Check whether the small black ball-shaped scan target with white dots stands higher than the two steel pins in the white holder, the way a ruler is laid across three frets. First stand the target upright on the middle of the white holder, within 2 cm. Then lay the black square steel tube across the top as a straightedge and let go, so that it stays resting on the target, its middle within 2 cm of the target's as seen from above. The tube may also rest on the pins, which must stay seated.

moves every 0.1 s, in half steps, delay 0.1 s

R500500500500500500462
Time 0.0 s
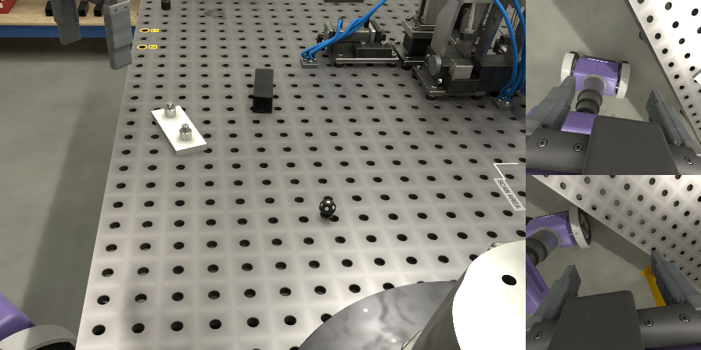C538 R448592423500600500578500438094e375523435 L404603546500600500578500438095e331533532

R512508500503502496500
R531520501505506493500
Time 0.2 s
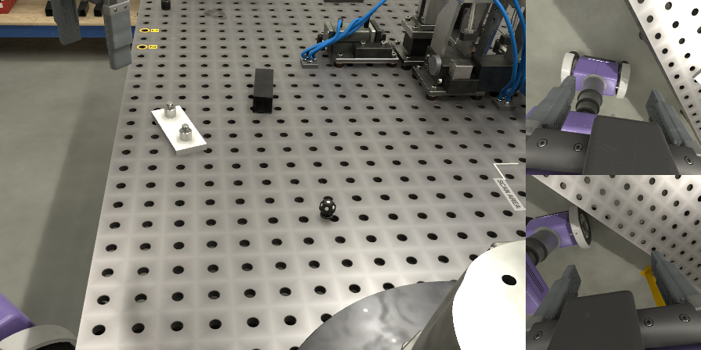C538 R448592423500600500578500437094e375523435 L404603546500600500578500438095e331533532

R553534500508508491500
R570544497510510490500
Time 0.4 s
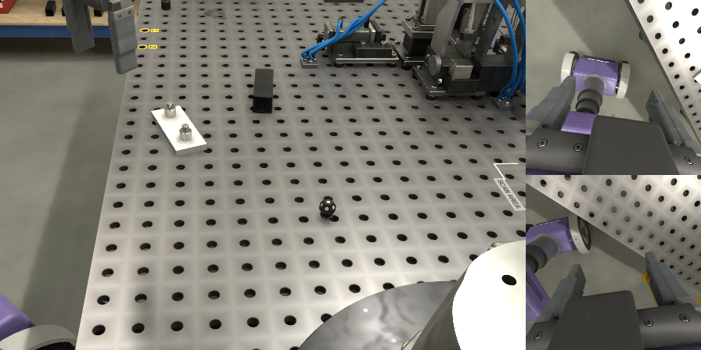C538 R451594423503600502577499436080e377524435 L404603546500600500578500438095e331533532

R581552498510510490500
R586556497508510489500
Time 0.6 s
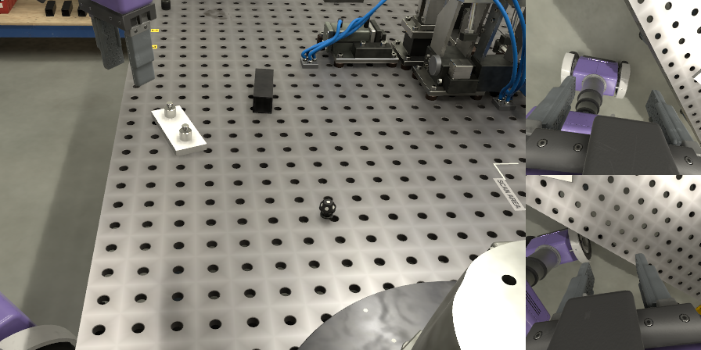C538 R461600423507600507574499432056e383525435 L404603546500600500578500438095e331533532

R586556497508510489500
R586556497509510488500
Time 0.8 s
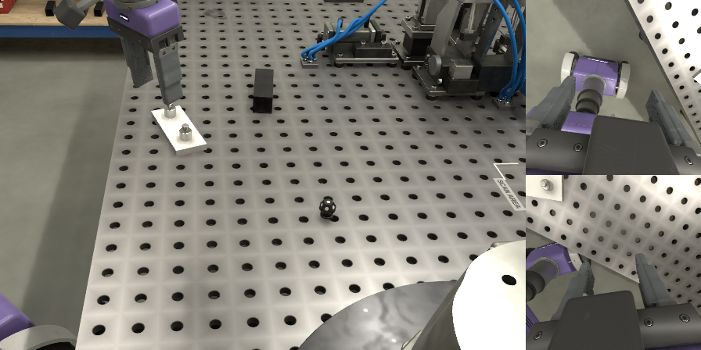C538 R468605423510599509572499431056e392528436 L404603546500600500578500438095e331533532

R586556497509510488500
R586556497509510488500
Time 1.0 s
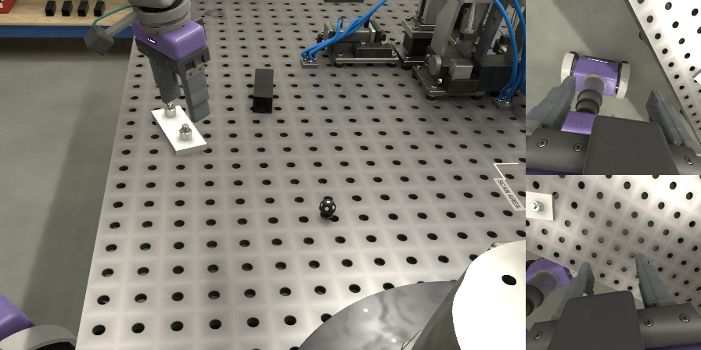C538 R480613422515598512568498427056e400532436 L404603546500600500578500438095e331533532

R588556497509510488500
R588556497509508488500
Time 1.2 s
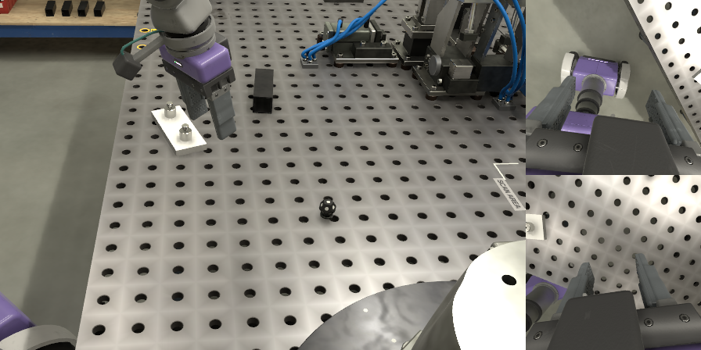C538 R489619422520597515566498425056e408537436 L404603546500600500578500438095e331533532

R588556497509508488500
R587556499509510488500
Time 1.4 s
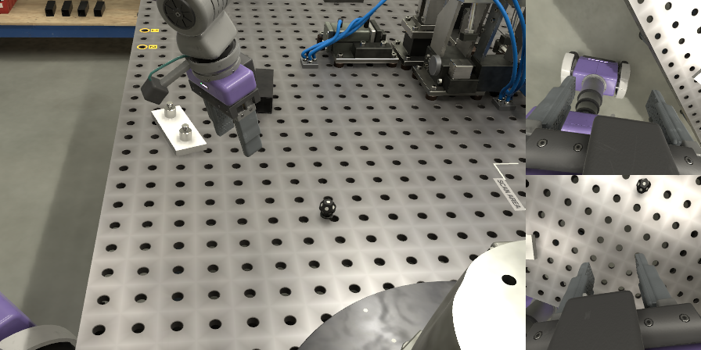C538 R499625422524595518563499423056e416544436 L404603546500600500578500438095e331533532

R587558499508510486500
R585558500508510486500
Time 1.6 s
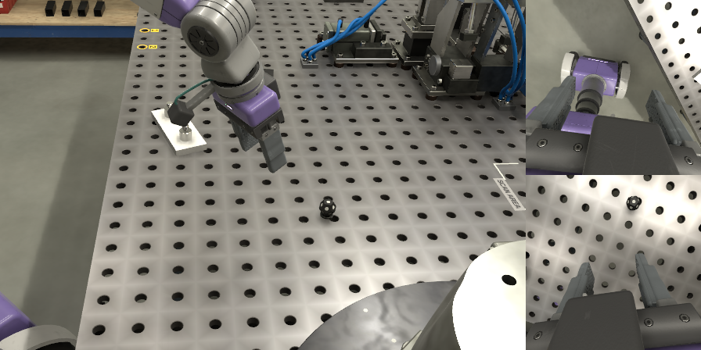C538 R508631422529594520560499420056e423552435 L404603546500600500578500438095e331533532

R579558501509510488500
R571556504509510488500
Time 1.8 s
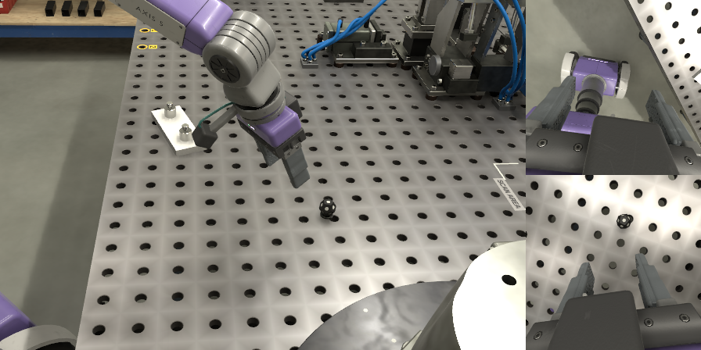C538 R517638422533592522557499418056e428561434 L404603546500600500578500438095e331533532

R556548505509510488500
R538538506509510488500
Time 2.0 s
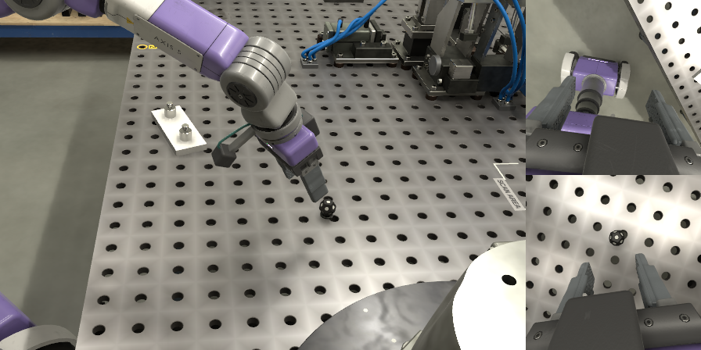C538 R524644422538590524554499416056e433570433 L404603546500600500578500438095e331533532

R522522506507508492500
hold
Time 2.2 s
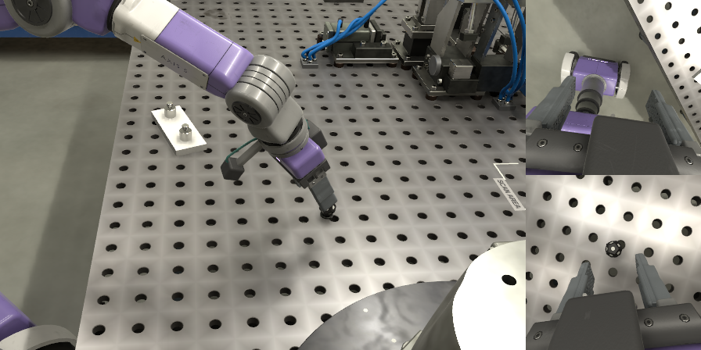C538 R527647423541588525552500415056e435576432 L404603546500600500578500438095e331533532

R503500501
hold
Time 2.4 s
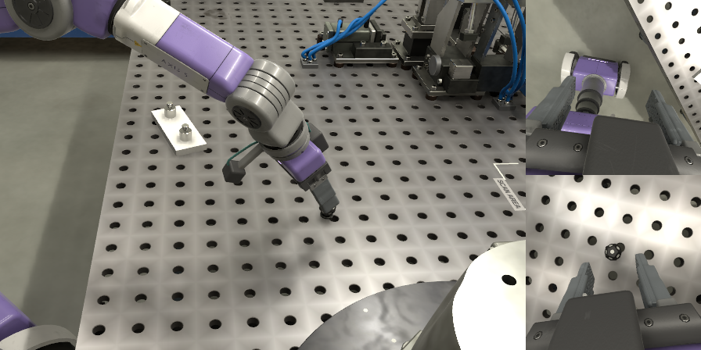C538 R528648423543587525551500414056e435576432 L404603546500600500578500438095e331533532

hold
R505510504
R512524509
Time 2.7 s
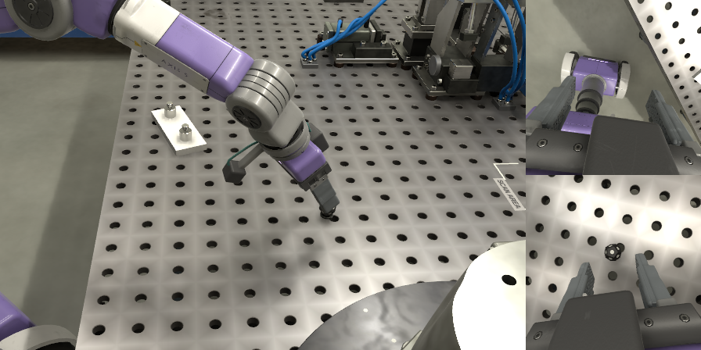C538 R528648423543587525551500414056e435577432 L404603546500600500578500438095e331533532

R519536513
R520538512
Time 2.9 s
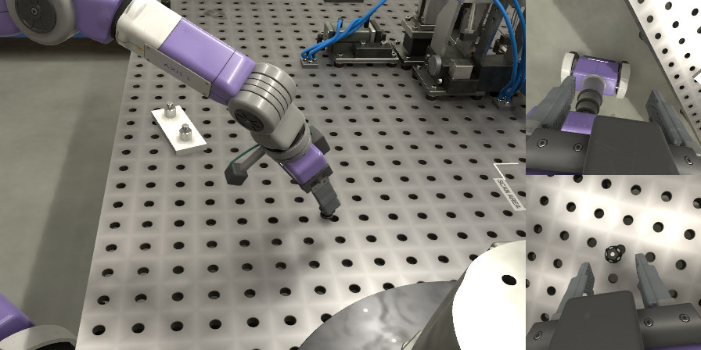C538 R529650424543587525551500414056e436579432 L404603546500600500578500438095e331533532

R518534511
R514528508
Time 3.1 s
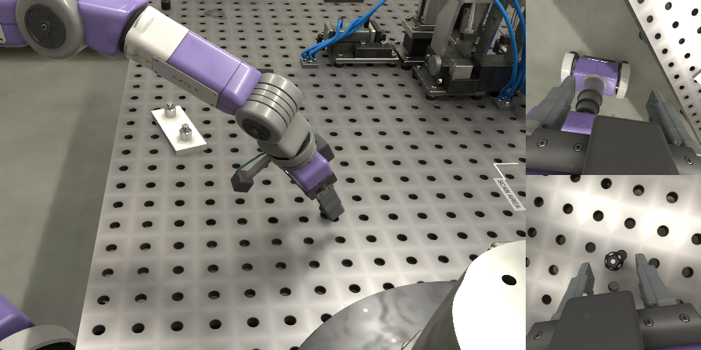C538 R532655426543587525551500414056e437585433 L404603546500600500578500438095e331533532

R509518504
hold
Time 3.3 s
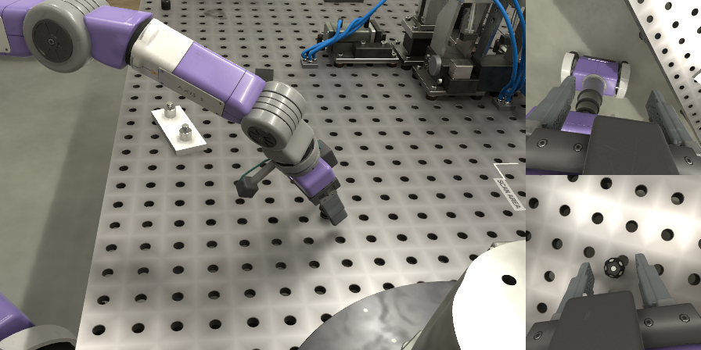C538 R533658427543587525551500414056e438590433 L404603546500600500578500438095e331533532

hold
hold
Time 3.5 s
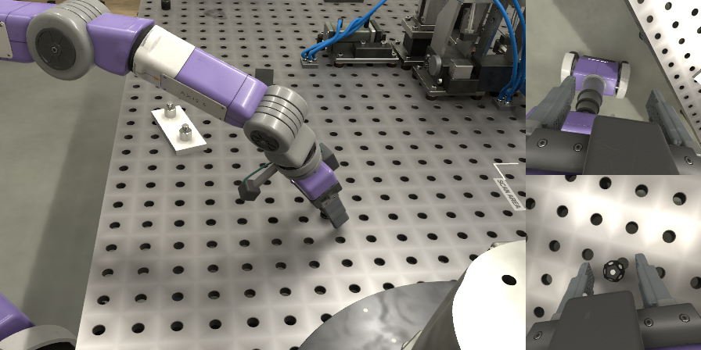C538 R534659427543587525551500414056e439592433 L404603546500600500578500438095e331533532

R501500502499500498460
R501500502500500500460
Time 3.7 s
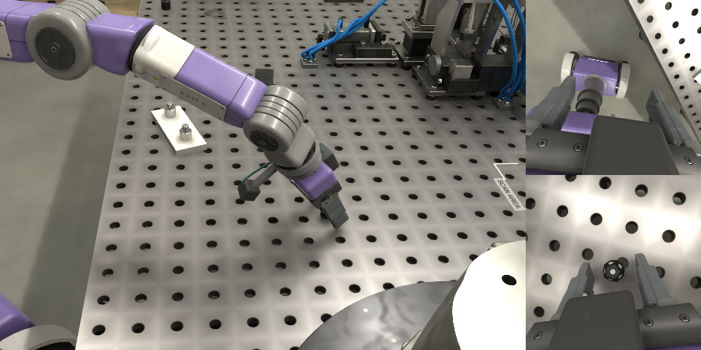C538 R534659427543587525551500414056e439592433 L404603546500600500578500438095e331533532

R500500500500500500460
hold
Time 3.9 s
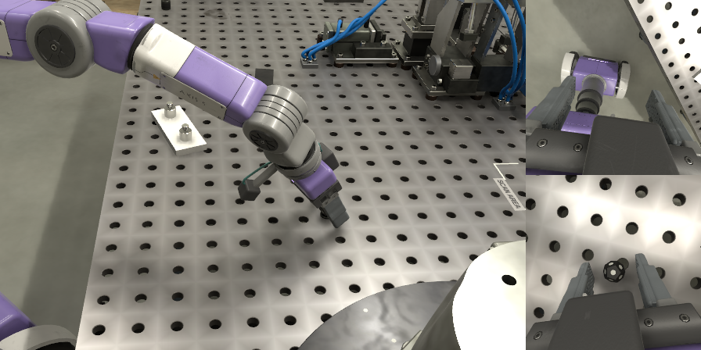C538 R534658427543587525551500414056e439591433 L404603546500600500578500438095e331533532

hold
R500500500500500500460
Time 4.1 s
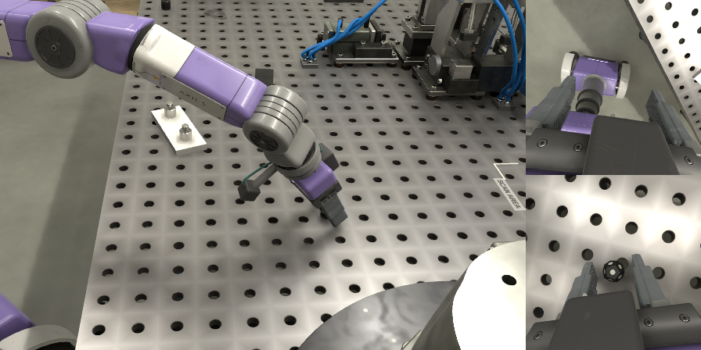C538 R534659427543587525551500414041e439591433 L404603546500600500578500438095e331533532

hold
hold
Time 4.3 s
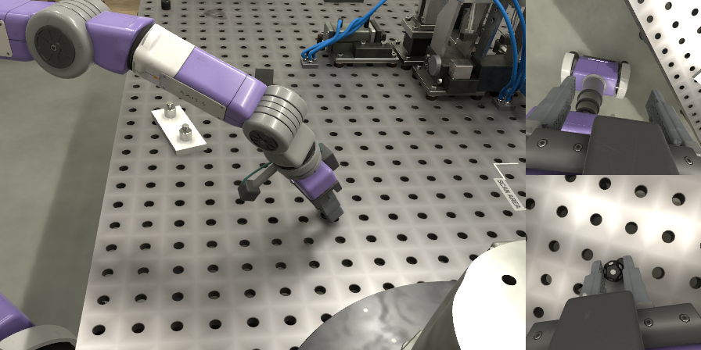C538 R534659427543587525551500414026e439591433 L404603546500600500578500438095e331533532

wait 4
R490484510500494500500
R478466522500488500500
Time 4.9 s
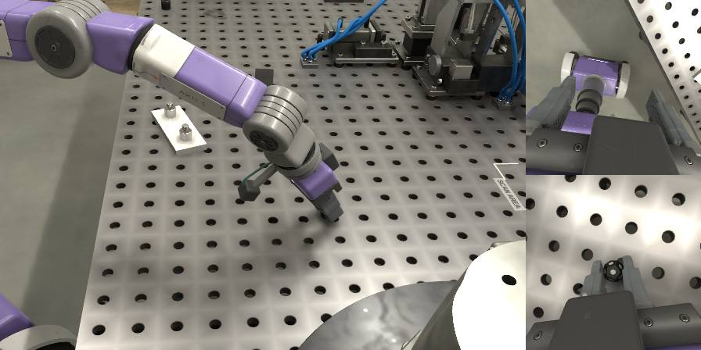C538 R534659427543587525551500414026e439591433 L404603546500600500578500438095e331533532

R458454540500478500500
R441460554501468502500
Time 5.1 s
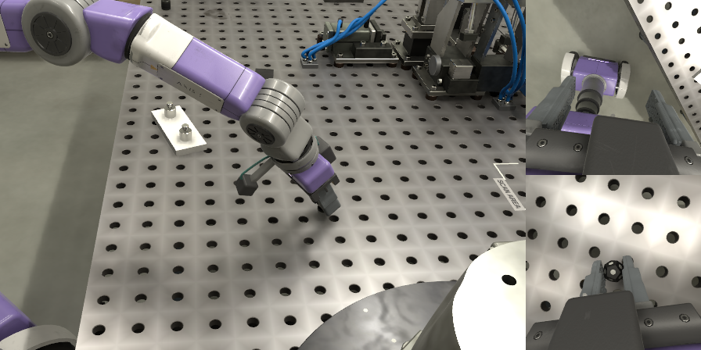C538 R532655429542586527554500416026e437584434 L404603546500600500578500438095e331533532

R430470567501462502500
R422482574500460500500
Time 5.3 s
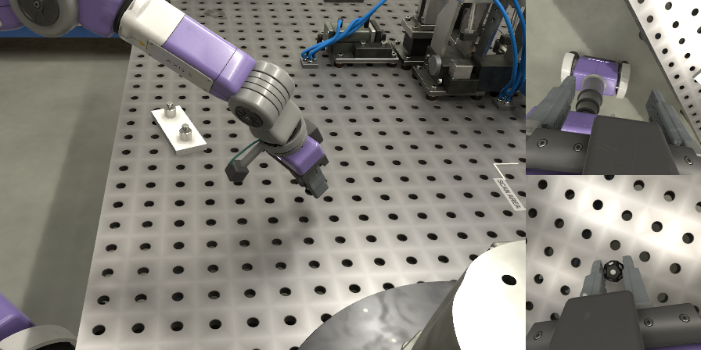C538 R527652433540586530561499421026e435574434 L404603546500600500578500438095e331533532

R417488577500460500500
R416492575501460502500
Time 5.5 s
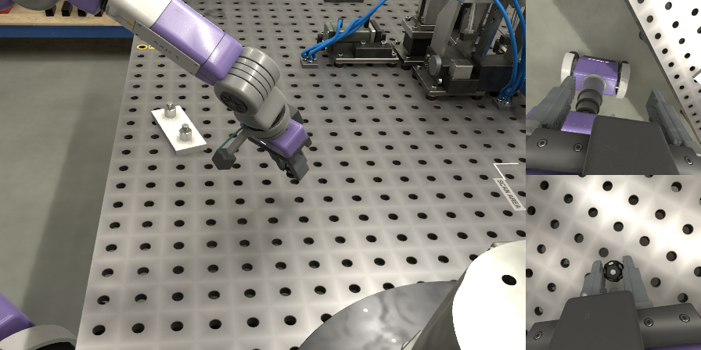C538 R517648443534586537574499433026e431565434 L404603546500600500578500438095e331533532

R418494574501460502500
R418494574501462502500
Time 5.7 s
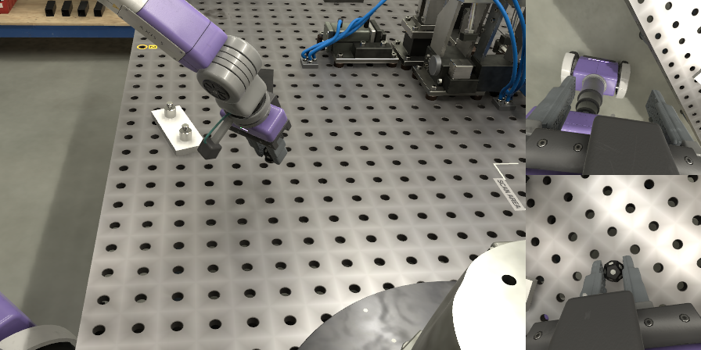C538 R508647451528586542583499445026e427558435 L404603546500600500578500438095e331533532

R418492574499462503500
R417492572498460501500
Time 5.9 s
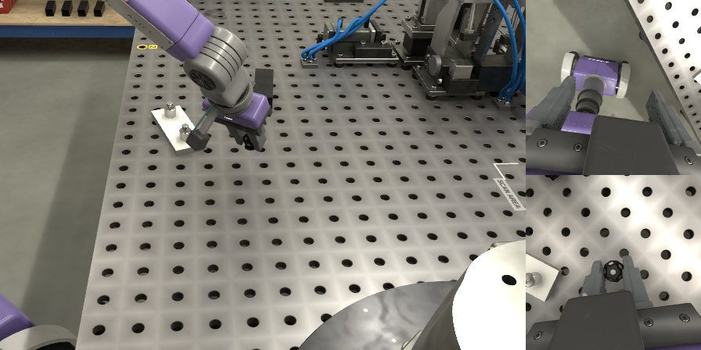C538 R499647459522586546590500457026e424554435 L404603546500600500578500438095e331533532

R418494574500460500500
R418494571501462502500
